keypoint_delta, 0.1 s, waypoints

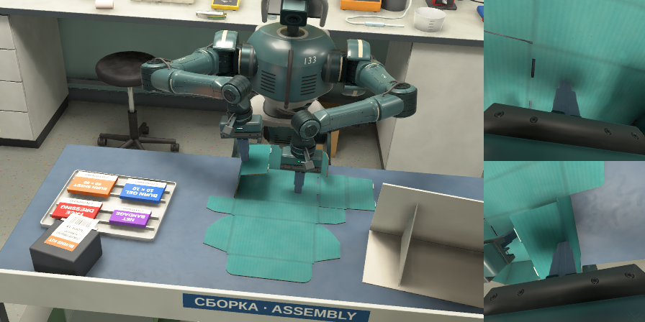R 40 919 1335, 14 99 -1, -98 14 12, 0. L 193 998 1297, 0 100 -1, -99 0 13, 0. Base. Camera 1013, 2 57 82, 100 -3 0

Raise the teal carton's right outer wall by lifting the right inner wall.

R486501497505499500496501501 L500511500499500502499500502 B500500500
